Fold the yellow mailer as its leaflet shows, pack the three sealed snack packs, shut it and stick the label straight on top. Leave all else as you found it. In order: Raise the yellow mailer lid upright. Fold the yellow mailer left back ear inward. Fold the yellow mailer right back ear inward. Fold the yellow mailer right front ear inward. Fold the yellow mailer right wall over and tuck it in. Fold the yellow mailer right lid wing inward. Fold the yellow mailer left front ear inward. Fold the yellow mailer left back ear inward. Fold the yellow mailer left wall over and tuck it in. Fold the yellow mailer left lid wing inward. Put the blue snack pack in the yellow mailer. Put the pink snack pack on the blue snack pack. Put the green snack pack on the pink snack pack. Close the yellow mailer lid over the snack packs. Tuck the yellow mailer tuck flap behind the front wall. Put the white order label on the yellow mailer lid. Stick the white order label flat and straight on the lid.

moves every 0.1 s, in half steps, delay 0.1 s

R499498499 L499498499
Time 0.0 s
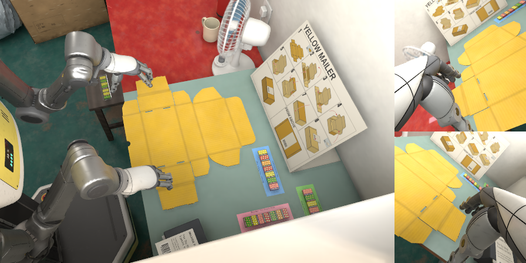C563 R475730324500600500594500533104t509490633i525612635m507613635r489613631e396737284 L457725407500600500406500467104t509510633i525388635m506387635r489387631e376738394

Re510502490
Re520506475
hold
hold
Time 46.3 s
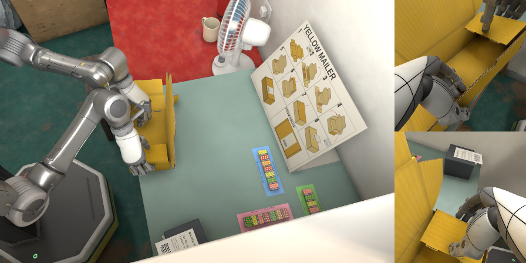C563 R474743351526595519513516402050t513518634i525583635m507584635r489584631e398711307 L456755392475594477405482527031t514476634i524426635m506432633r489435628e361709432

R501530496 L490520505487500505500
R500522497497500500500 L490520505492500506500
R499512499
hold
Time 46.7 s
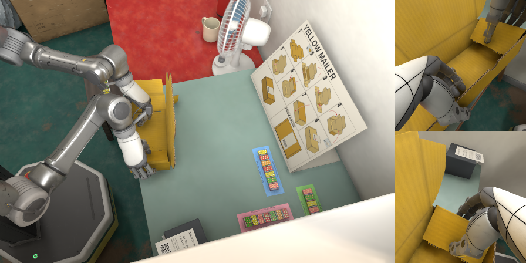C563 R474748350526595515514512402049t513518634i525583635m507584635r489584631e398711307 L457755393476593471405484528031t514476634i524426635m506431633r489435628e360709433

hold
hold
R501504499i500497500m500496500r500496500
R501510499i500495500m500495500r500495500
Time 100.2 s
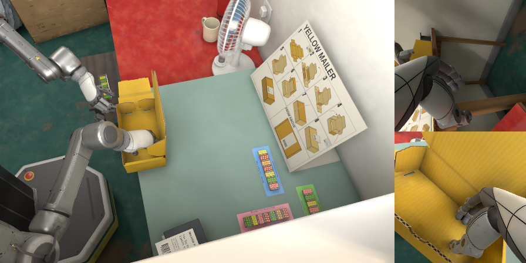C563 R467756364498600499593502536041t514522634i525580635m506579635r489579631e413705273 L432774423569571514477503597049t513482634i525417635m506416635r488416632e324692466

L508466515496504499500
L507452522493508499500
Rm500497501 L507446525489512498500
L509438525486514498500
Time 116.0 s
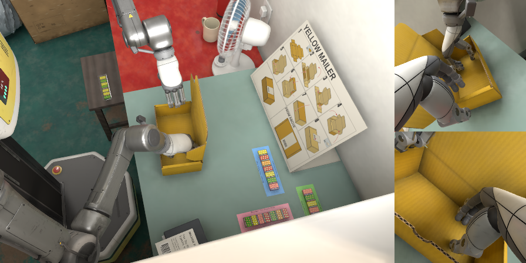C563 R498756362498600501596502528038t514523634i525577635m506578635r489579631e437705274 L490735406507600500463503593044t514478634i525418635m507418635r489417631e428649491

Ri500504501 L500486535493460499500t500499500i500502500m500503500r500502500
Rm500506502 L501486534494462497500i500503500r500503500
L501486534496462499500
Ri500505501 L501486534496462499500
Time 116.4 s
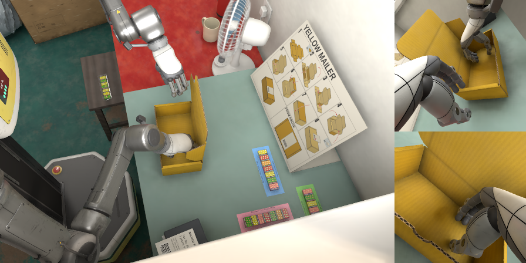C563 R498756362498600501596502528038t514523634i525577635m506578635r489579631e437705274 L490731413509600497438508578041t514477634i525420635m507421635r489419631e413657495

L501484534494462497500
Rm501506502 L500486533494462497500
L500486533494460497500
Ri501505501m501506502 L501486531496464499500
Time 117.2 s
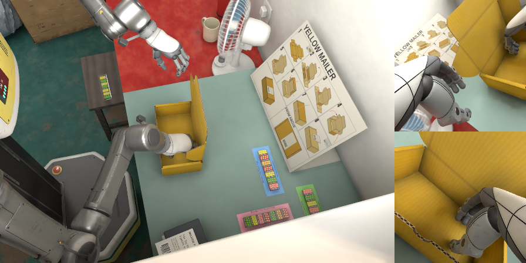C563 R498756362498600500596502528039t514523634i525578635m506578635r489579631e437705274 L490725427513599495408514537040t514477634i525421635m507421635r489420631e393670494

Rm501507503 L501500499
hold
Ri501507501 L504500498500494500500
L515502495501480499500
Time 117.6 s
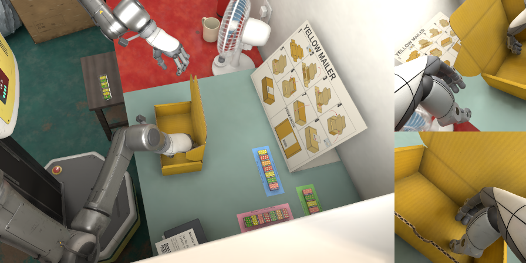C563 R498756362498600500596502528039t514523634i525577636m506578635r489579631e437705274 L490725427513599495408514536040t514477634i525421635m507421635r489420631e392670494

Ri501508501 L524502492501466499500
L528502490500462497500
L529500492500460497500e515554448
L529502492501460499500
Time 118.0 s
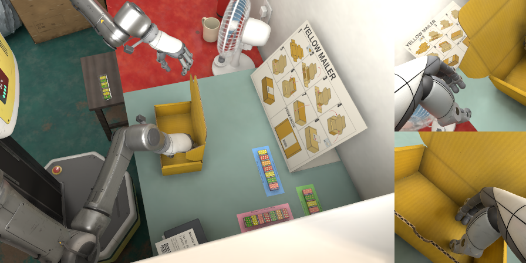C563 R498756362498600500596502528039t514523634i525577635m507578635r489579631e437705274 L494726426515599497402515516040t514477634i525421635m507421635r489420631e393680486

Rm500508502 L529500492503460497500
Ri501509501 L525500488503460497500
L520502478503466497500
L517502464501476499500
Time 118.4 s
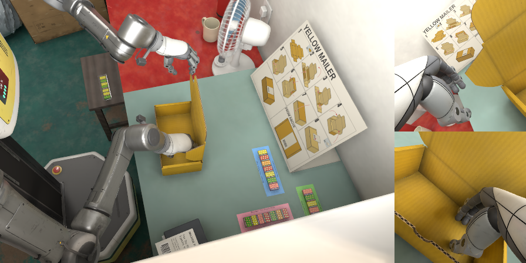C563 R498756362498600500596502528039t514523634i525578635m507579635r489579631e437705274 L501726424516599503403517484040t514477634i525421635m507421635r489420631e399693470

L513500457501486499500
L506500464
L492502479501500499500
Ri501509501 L468502490500504497500e476502511
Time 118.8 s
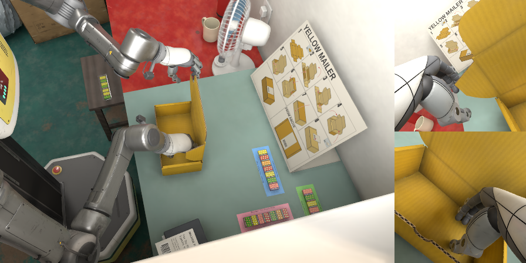C563 R498756362498600500596502529039t514523634i525578635m507579635r489579631e437705274 L503726417517598505405518475040t514477634i525421635m507421635r489420631e403696463

L452504493501510493500e454498523
L445508492502518489500
L447510486501524484500i499502500
L454512479501528482500i499504500
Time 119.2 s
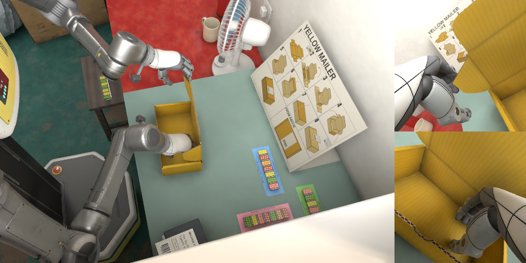C563 R498756362498600500596502529040t514523634i525578635m507579635r489579631e437705274 L494727415522597505404523482041t514477634i526418636m507421635r489420631e394697467

Rm500507503 L465510470501526476500i499505499
L480506460502516469500i500506499
Ri501509502 L497500453500506465500i500506499e456530459
L514494453500502467500e477532451
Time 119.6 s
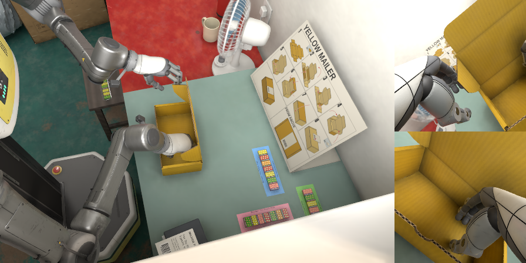C563 R498756362498600500596502529040t514523634i525579635m506579635r489579631e437705274 L488728408543590501410543498039t514477634i524422635m507421635r489421631e378699465

L527494454500502473500e495528452
L535494456501502482500i501500500e515522457
Rm501507502 L537494463500500489500e527516465
L538498470498500493500i501498501
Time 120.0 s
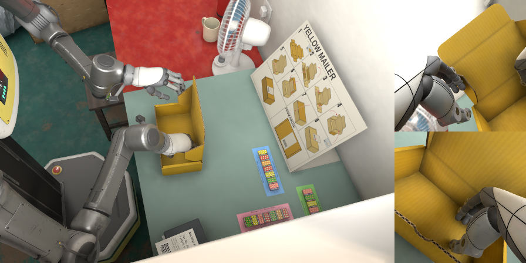C563 R498756362498600500596502529040t514523634i525579636m506579636r489579631e437705274 L493727400557582501418557499038t514477634i524425635m507421635r489421631e379704458

L537502477500500494500i501497501
Ri501509501 L533504485500500494500i501496501
L515502498i501496500
L477498516500500506500
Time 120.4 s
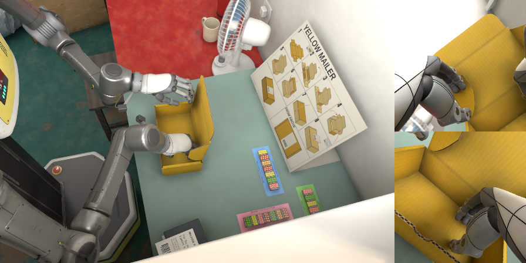C563 R498756362498600500596502529040t514523634i525579636m507579635r489579631e437705274 L501727395562579501421562499038t514477634i525423635m507422635r489421631e385706452

Ri501509500 L446498535500500511500i500497500e461484543
Rm500507502 L438504546499500516500
L436508542501500517500
L434506518500500511500
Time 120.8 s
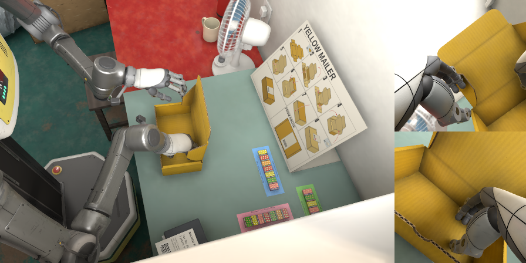C563 R498756362498600500596502529040t514523634i525579635m507579635r489579631e437705274 L490727402555584501416555499040t514477634i525420635m507421635r489421631e376702461

L441502499i500501500e452492510
L464502494
Ri500507502
hold
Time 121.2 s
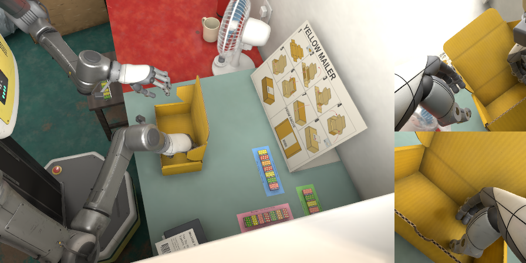C563 R498756362498600500596502529041t514523634i525580635m506579635r489579631e437705274 L480727403552585501415552499040t514477634i525421635m507421635r489421631e369701462

Ri500506502m501506503 L503500500
Rm501506503
hold
R493504496497506503500t500497500i500510500m501510502r500503500 L495504509500504506500
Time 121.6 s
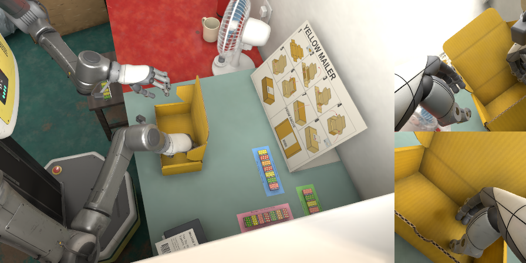C563 R498756362498600500596502529040t514523634i525579636m506579635r489579631e437705274 L480728403552586501415552499039t514477634i525421635m507421635r489421631e369701462

R480462495499516499500i500511500 L478512529502510518500
R467418494500522492500m500509501e473510508 L475512553503516530500
R454394493501518487500i500496500m499498499e473506502 L496496575504518534500
R449406493501510487500i500493499m499494498e476506499 L519482586504518534500
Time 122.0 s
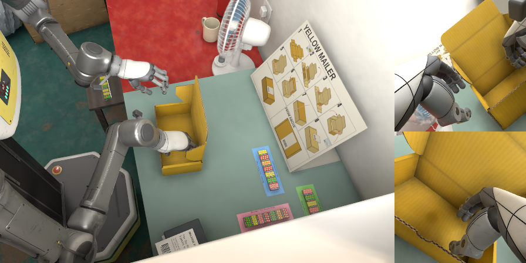C563 R495748361501600501598499519052t514520634i525589636m507588637r489582632e433707275 L477730409541591499409541505039t514477634i525421635m507421635r489421631e370695472

R460434493501504490500 L533476588504516534500
R476464494i500497500 L534476575503514530500
R487484496500500497500 L523482549502510518500e550420552
R494494497m500499500 L509490522502504510500
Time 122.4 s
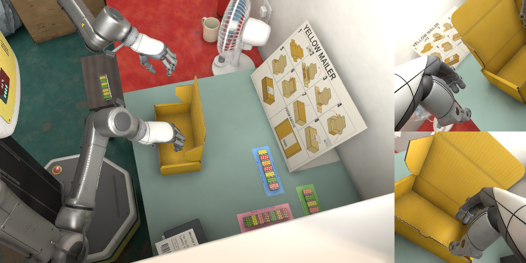C563 R487733360508600501599492515046t514520634i525582635m506583635r489582631e429708275 L482726428517599497403517519039t514477634i525421635m507421635r489421631e386669495

L499494507
hold
hold
L500500497
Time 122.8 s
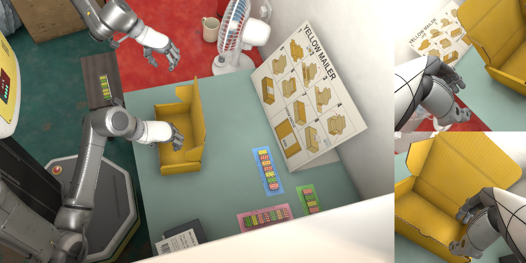C563 R486733360509600501598491515046t514520634i525582636m506582635r489582631e429708275 L482725430514599498403514520039t514477634i525421635m507421635r489421631e387666497

hold
hold
L497500494
R498498496
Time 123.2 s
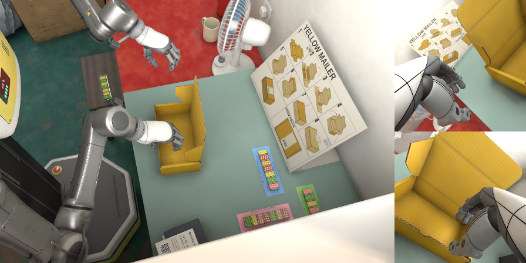C563 R486733360509600501598491515046t514520634i525582636m506582635r489582631e429708275 L483725430514599498403514519039t514477634i525421635m507421635r489421631e387667497

hold
L500498497
hold
hold
R498500496 L500498494 B500500501
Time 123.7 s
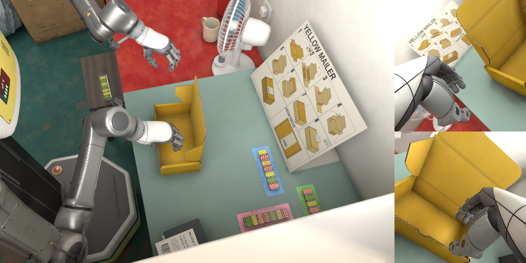C563 R486733360509600501598491515046t514520634i525582636m506582635r489582631e429708275 L483725430514599498403514519039t514477634i525421635m507421635r489421631e387667496

R498500490500502500500 L504498490500502500500 B500500504
R498498485500504500500 L506498484500504500500 B500501507
R499498480500504500500 L511498480500504500500 B499501510
R501500476500506500500 L513498477500506500500 B499501513
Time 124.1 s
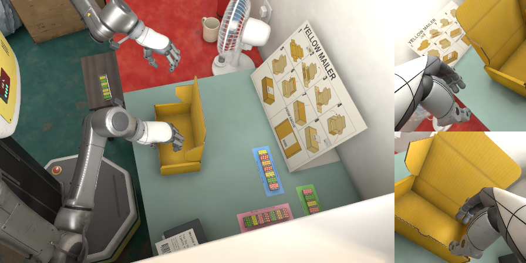C563 R486733359509600501599491515046t514520634i525582636m506582635r489582631e429708274 L483725429514599497403514520039t514477634i525421635m507421635r489421631e387668496

R502500472500506500500 L515498473500506500500 B499501516
R502498466500508500500 L519498468500508500500 B500501518
R503498465500508500500e495494476 L521500465500508500500 B500501520
R503500462500508500500 L524500462500508500500 B499502522
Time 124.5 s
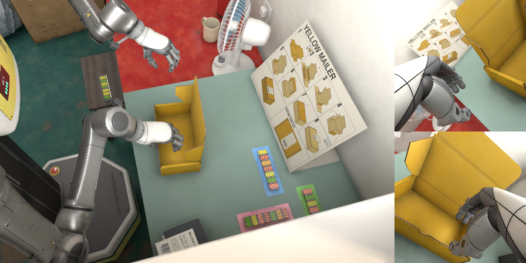C563 R486733359509600501599491515046t514520634i525582636m506582635r489582631e430707274 L483725429514599497403514520039t514477634i525421635m507421635r489421631e386670495

R501500460500508500500 L525498461500508500500 B499502522
R500498462500510500500 L523496461500510500500 B499502522
R501498460500510500500 L521498462500510500500 B499501523
R503500462500508500500 L524498462500508497500 B499501522
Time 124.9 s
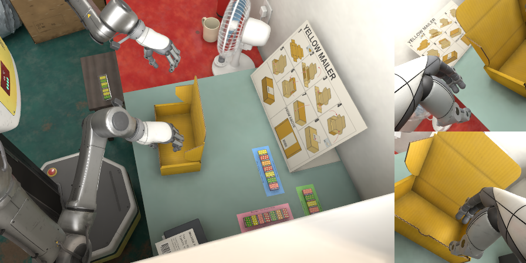C563 R486733359508600501599492514046t514520634i525582636m506582635r489582631e432706273 L483725430513599497403513520039t514477634i525421635m507421635r489421631e384672493

R503500465500508500500 L521498462501508499500 B499502521
R502500466500508500500e495494479 L520498467500508500500 B499502519
R500498470499506499500 L517498472500506500500e534500493 B500501517
R502498474499506499500 L515498475500506500500 B500501515
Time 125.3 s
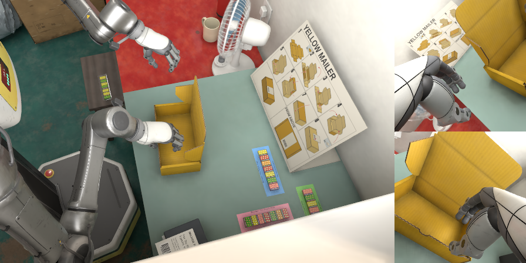C563 R486733359508600502599492515046t514520634i525582636m506582635r489582631e434705272 L482726430513599498403514520039t514477634i525421635m507421635r489421631e383674492

R502500477500506500500 L513498477 B500501512
R499500483 L509498484499504499500 B499501509
R498498490 L504498490 B499500506
R498498496 L500498494
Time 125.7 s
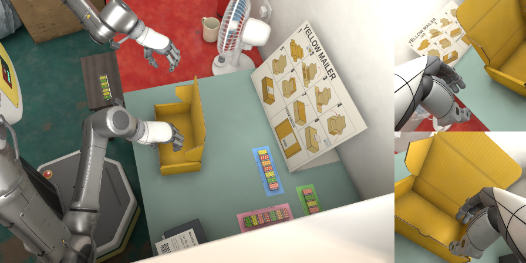C563 R486733360508600501598491515046t514520634i525582636m506582635r489582631e435704271 L483726430514599497403514520039t514477634i525421635m507421635r489421631e382674491

hold
hold
hold
hold
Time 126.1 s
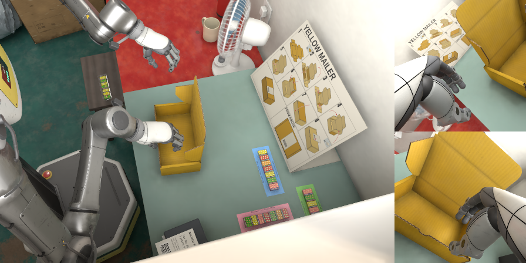C563 R486733359508600501598491515046t514520634i525582636m506582635r489582631e435704271 L482725429514599497403514520039t514477634i525421635m507421635r489421631e382674491

hold
hold
R499498499e504508504 L499496499e503502503
Re507518504 Le506508505
R499496499e510528507 Le509512508
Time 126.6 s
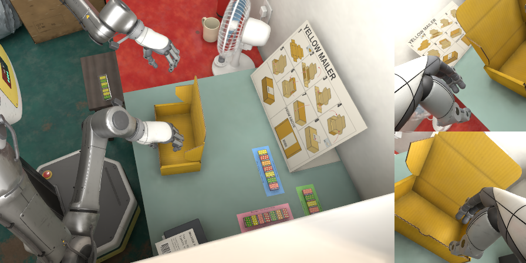C563 R486733359509600501598491515046t514520634i525582636m506582635r489582631e436704271 L482725429514599497403514520039t514477634i525421635m507421635r489421631e382675491

Re513534509 Le509514511
Re513536512 Le510516512
Re513536512 L499498499e510516510
R499500499e512532511 Le510514510
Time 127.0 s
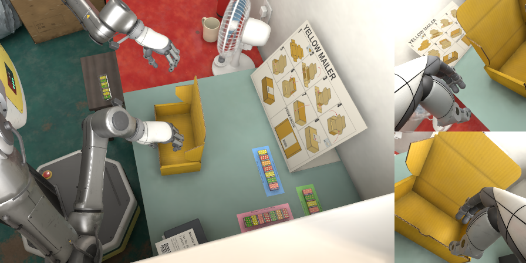C563 R486733359509600501598491515046t514520634i525582636m506582635r489582631e438713273 L482725430514599497403514519039t514477634i525421635m507421635r489421631e384679494

Re510526510 Le507510507
L499500499
hold
hold
